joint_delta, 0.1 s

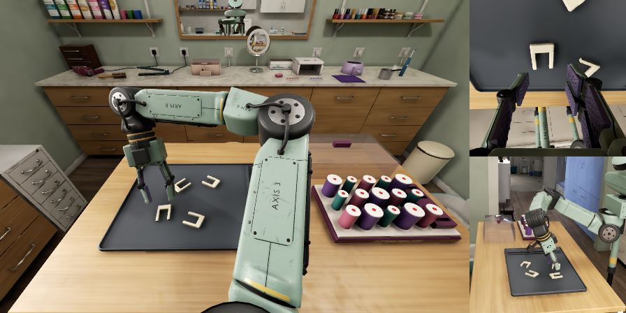R joints 21 115 -90 97 -45 103 69, 566 212 77, -40 -17 -90, 17 -98 11, 51. Torso joints 592. Base. Camera 242 1 473, 78 1 -63, 1 -100 0

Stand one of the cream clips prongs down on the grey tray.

R499496498502496490502500 B500500500
